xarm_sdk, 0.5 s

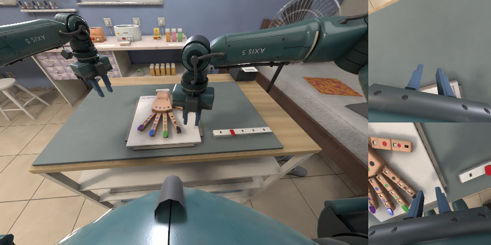R 412 -54 74, 0 1 -100, -22 -97 -2, 27. L 583 274 98, 0 0 -100, 85 -53 0, 30. Base. Head -4 45. Camera 110 -6 376, 70 -5 -71, -8 -100 0
right.set_servo_cartesian([412.3, -53.7, 73.5, -179.1, 0.0, -12.9])
right.set_gripper_position(207)
left.set_servo_cartesian([582.6, 274.5, 98.2, 179.8, 0.1, 58.0])
left.set_gripper_position(234)
base.move(0.0, 0.0, 0.0)
head.move(-4.4, 45.4)

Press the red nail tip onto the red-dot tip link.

right.set_servo_cartesian([400.5, -185.8, 66.2, -179.3, -0.3, -1.5])
left.set_servo_cartesian([582.8, 274.7, 98.1, 179.9, 0.0, 58.0])
base.move(0.1, 0.1, 0.0)
head.move(-4.3, 45.4)
